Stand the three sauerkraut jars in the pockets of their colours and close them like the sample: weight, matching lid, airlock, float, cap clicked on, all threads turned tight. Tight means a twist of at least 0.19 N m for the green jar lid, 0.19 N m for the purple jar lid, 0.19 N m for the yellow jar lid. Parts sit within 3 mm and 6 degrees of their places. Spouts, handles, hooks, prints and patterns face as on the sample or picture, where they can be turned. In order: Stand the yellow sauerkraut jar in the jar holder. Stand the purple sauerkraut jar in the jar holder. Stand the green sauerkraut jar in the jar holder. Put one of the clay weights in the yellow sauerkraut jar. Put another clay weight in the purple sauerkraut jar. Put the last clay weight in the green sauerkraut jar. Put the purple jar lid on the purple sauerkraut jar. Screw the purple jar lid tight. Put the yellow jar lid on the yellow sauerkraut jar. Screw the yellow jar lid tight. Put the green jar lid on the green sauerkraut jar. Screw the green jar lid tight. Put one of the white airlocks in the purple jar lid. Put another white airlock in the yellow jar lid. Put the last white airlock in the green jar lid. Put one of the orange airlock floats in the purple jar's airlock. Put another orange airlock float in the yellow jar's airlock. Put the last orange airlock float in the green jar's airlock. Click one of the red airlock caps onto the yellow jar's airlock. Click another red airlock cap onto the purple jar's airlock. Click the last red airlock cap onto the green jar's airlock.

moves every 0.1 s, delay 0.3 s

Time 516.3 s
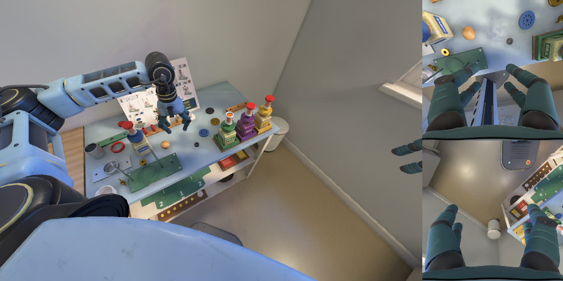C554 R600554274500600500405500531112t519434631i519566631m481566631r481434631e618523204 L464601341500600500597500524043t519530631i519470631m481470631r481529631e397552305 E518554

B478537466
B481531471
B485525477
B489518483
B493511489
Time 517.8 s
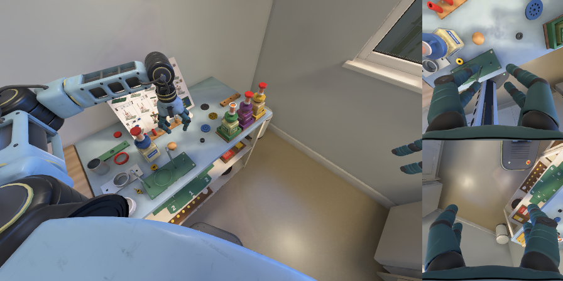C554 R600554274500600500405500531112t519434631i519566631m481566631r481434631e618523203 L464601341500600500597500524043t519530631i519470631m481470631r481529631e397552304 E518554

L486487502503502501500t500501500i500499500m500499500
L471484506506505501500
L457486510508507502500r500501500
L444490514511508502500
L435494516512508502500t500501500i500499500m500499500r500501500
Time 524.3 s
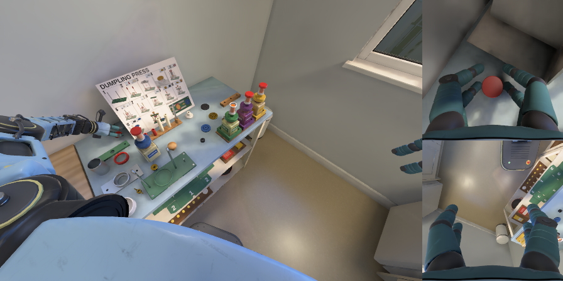C554 R600554274500600500405500531112t519434631i519566631m481566631r481434631e618523203 L367650376519581555595499468031t519524631i519477631m481473632r481527632e388560293 E518554

Lm500504499
L500494498r500495499e496499495
L501486498m500505499e492493489
L501475492r500494498e483486477
L503464484501501500500
L508455475r500494498
L516447470502502499500
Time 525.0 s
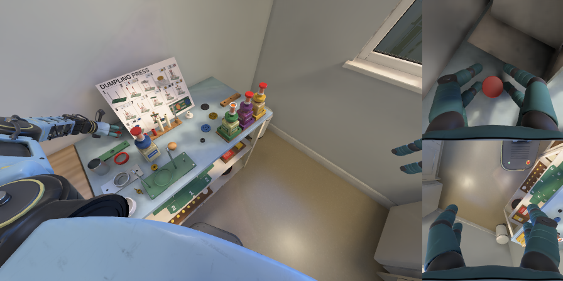C554 R600554274500600500405500531112t519434631i519566631m481566631r481434631e618523203 L367648375519582555595499468033t519525631i519476631m481474631r481527632e386558289 E518554

L527445473m500506499r500493499
L538447479502501500500
L550455489
L559464499500501500500
L564472507499500500500m500507498r500493499
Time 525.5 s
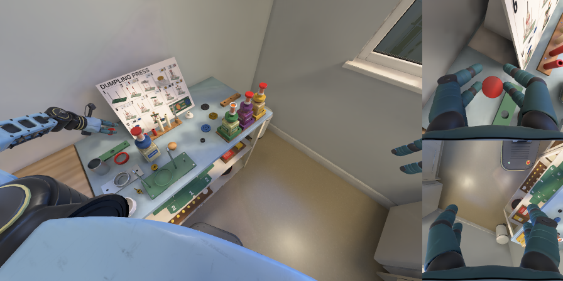C554 R600554274500600500405500531112t519434631i519566631m481566631r481434631e618523204 L371632367520581556594499467033t519525631i519476631m481474631r481526631e377552270 E518554

L566478511498500500500
L567480513m500508498r500492498
L567480513
L566477512
L565474510m500508498
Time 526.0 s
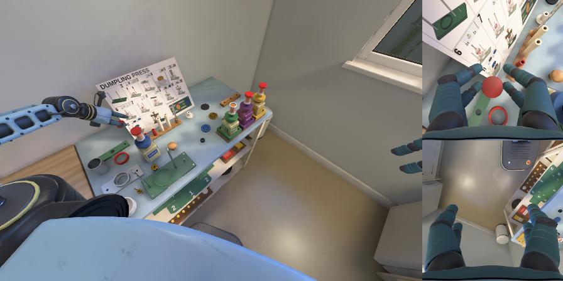C554 R600554274500600500405500531112t519434631i519566631m481566631r481434631e618523204 L394617367519581555594500467033t519525631i519476631m481474631r481526631e376548264 E518554

L564471509r500491498
L564470507
L563469505501499499500m500509498
L563468503
L564470501501499499500
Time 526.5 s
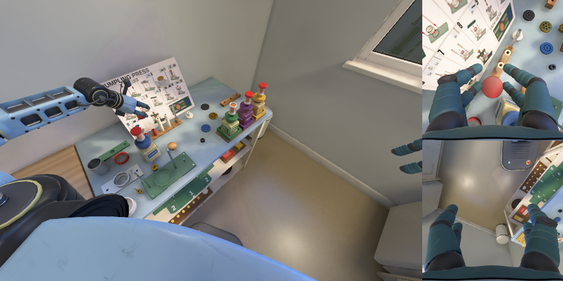C554 R600554274500600500405500531112t519434631i519566631m481566631r481434631e618523203 L421608372519582555594500466033t519525631i519476631m481474631r481526631e378549274 E518554

L565473500501498499500r500490498
L567479498m500510498e527502543
L568485498501498500500
L569489497500498500500
L570492497499499500500r500490498
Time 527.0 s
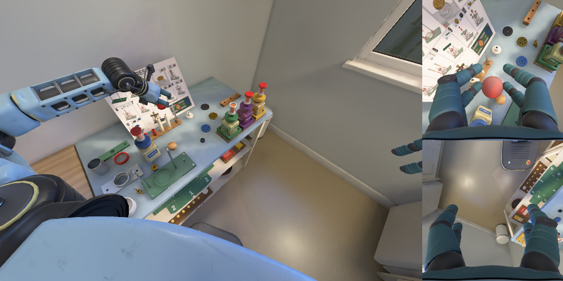C554 R600554274500600500405500531112t519434631i519566631m481566631r481434631e618523203 L448595374519581555595500468033t519525631i519476631m481474631r481526631e384551288 E518554

L570493497498501500500
L570494498498502500500m500511498
L569495498r500489498
L569498498499502500500e556498530
L566501497500502500500m500511497
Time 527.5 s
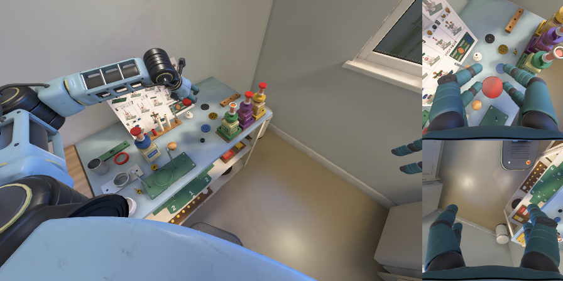C554 R600554274500600500405500531112t519434631i519566631m481566631r481434631e617523203 L476591373517582555595500470033t519525631i519476631m481474631r481526631e400552306 E518554

L561505497
L550508497r500489497
L538510497502500499500
L523508498502499499500m500512497r500488497
L511505498
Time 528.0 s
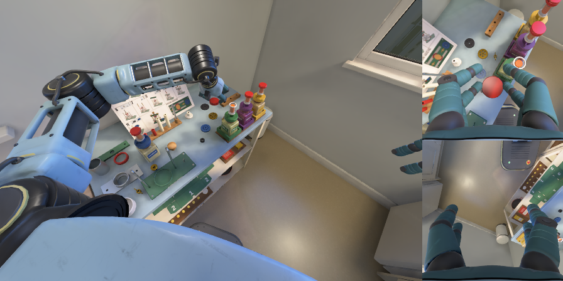C554 R600554274500600500405500531112t519434631i519566631m481566631r481434631e617523203 L504590373518583553595500468033t519525631i519476631m481474631r481526632e422552318 E518554

hold
hold
hold
hold
Lr500487496
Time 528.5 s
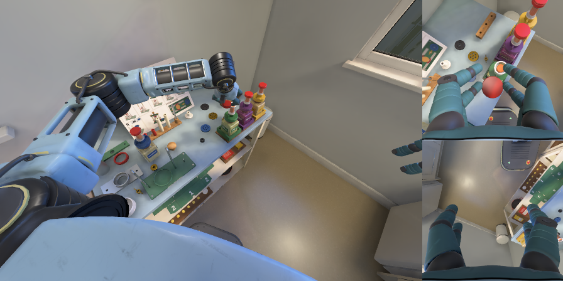C554 R600554274500600500405500531112t519434631i519566631m481566631r481434631e617523203 L515593372518582555595500468033t519525631i519476631m481474631r481526631e432553321 E518554

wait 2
Lm500513496
hold
L498499500
L497500500
Lr500487496
L498500499
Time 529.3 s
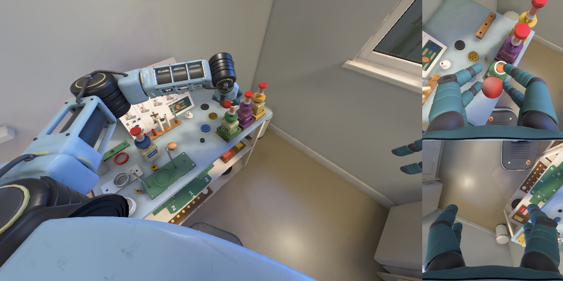C554 R600554274500600500405500531112t519434631i519566631m481566631r481434631e617523203 L515593372518582555595500468033t519525631i519476631m481474631r481526631e432553321 E518554

Lm500514496
hold
Lr500486496
L502500502
L506501506
L513503512
L518505517
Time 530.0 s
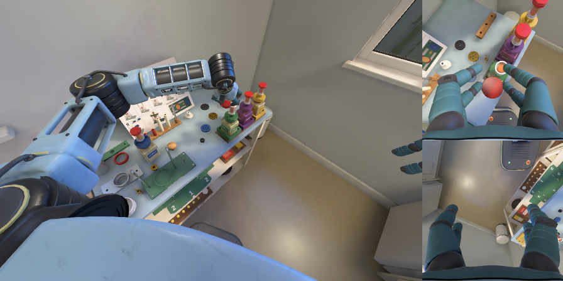C554 R600554274500600500405500531112t519434631i519566631m481566631r481434631e617523203 L515593372518582555595500468033t519525631i519476631m481474631r481526631e431553321 E518554

L520507518r500486497
L517510516m500515497
L512511511
L506511506r500485496
L502510502m500515496
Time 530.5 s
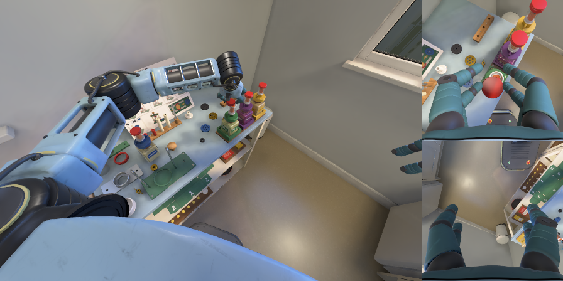C554 R600554274500600500405500531112t519434631i519566631m481566631r481434631e617523203 L522596379518582554595500468033t519525631i519476631m481474631r481526631e440554321 E518554

L499509500
L499507499
hold
Lr500484496
L499500499
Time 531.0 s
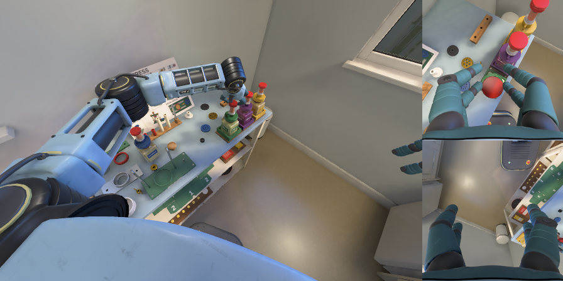C554 R600554274500600500405500531112t519434631i519566631m481566631r481434631e617523203 L524600381518582555595500468033t519525631i519476631m481475631r481526631e443556321 E518554

hold
Lm500515495
Lt500506500i500494500m500510496r500490497
Lt500508500i500492500m500507497r500493497
Lm500506497r500494497
Lm500505498r500495498
